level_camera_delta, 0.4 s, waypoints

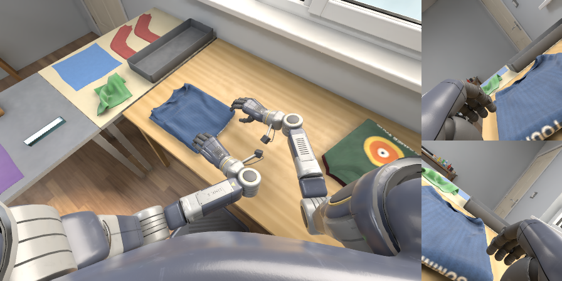R 117 631 464, -46 81 37, -63 -59 51, 47, tips 15 16 124, 21 78 125, 4 78 125, -12 78 122, -28 80 109. L -18 615 303, -39 80 45, 53 59 -61, 54, tips 15 -13 125, 21 -82 125, 4 -83 125, -13 -84 122, -28 -85 109. Base. Head -5 62. Camera 694, 0 88 47, 100 0 0

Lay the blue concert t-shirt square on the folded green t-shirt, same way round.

R491528508505497506503t500498500i500502500m500503500r500502500l501502500 L491543510506499505500t500500500i500501500m500501500r500502500l500501500 B500500500
